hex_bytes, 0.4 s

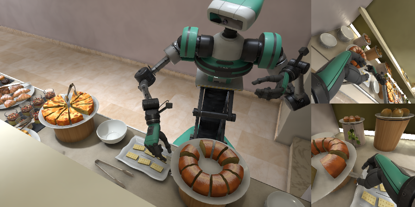R 46 697 574, 54 79 -29, -47 -1 -88, 19, tips 15 23 124, 15 70 125, 6 44 74, -10 40 66, -21 39 59. L 396 445 698, -99 12 3, -1 -29 96, 28, tips 15 -25 124, 24 -69 125, 7 -69 125, -10 -40 66, -21 -39 60. Camera 809, 0 60 80, 100 0 0

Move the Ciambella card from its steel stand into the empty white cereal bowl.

8077F79158157FE7EBCD9800800800800800800800800800800800800800800800800800800800800800B4F800800800800800800800800800800800800800800800
